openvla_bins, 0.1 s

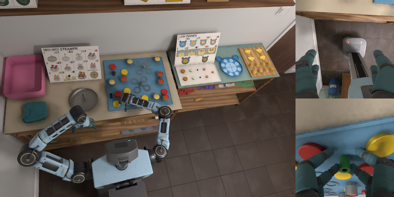R -181 22 1722, -13 10 99, -99 -6 -13, 43, tips 19 -29 131, 19 30 131, -19 17 130, -19 -17 130. L -390 173 1268, -14 43 89, 96 -16 22, 112, tips 19 66 131, 19 -66 131, -19 -66 131, -19 66 131. Base. Camera 1607, 14 -43 -89

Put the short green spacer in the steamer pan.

131 124 116 128 126 125 98 128 128 128 128 128 128 128 128 128 128 128 128 128 128 128 128 128 128 255 128 128 128 128 128 128 128 128 128 128 128 128 128 128 128
